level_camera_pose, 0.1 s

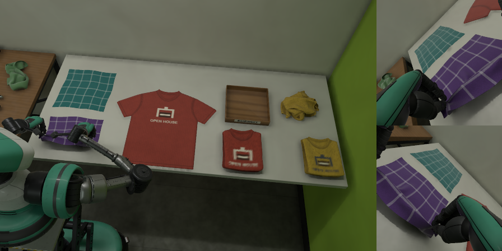R -471 1371 867, 0 100 0, -8 0 100, 0, tips 14 44 123, 22 51 126, 3 50 125, -12 47 122, -28 49 109. L -691 1376 900, 1 100 1, -26 1 -96, 0, tips 15 -39 124, 22 -51 126, 4 -48 126, -13 -47 122, -28 -49 109. Base. Camera 2262, 2 82 57, 100 -2 0
R382843467500600500492500600000t500500500i500500500m500500500r500500500l500500500 L327844475501600501474501404000t500500500i500500500m500500500r500500500l500500500 B500500500

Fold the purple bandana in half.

R383841470500600497492503600000t507536478i496476488m502488494 L327842477499600498474498404000t506460477i496524488m501512493l500499500
